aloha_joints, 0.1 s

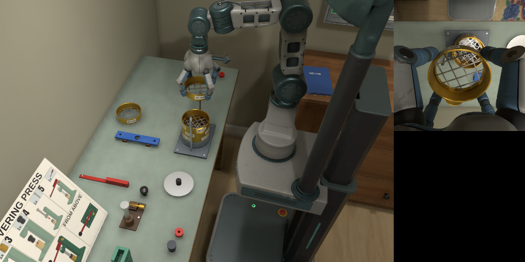R joints 92 -105 0 105 2 75 -36, 369 -98 1059, 0 -1 -100, 68 73 0, 104, tips 0 -61 157, 61 0 157, 0 62 158, -61 0 157. Torso joints 587. Base. Camera 109 864 1878, 18 -66 -73, -96 -27 0
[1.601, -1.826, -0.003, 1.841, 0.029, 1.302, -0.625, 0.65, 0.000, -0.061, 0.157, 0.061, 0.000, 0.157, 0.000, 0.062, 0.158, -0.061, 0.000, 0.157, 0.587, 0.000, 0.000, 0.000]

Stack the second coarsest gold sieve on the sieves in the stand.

[1.653, -1.943, 0.087, 1.867, 0.001, 1.185, -0.535, 0.55, 0.000, -0.049, 0.156, 0.043, 0.000, 0.156, 0.000, 0.044, 0.156, -0.043, 0.000, 0.156, 0.587, 0.000, 0.000, 0.000]
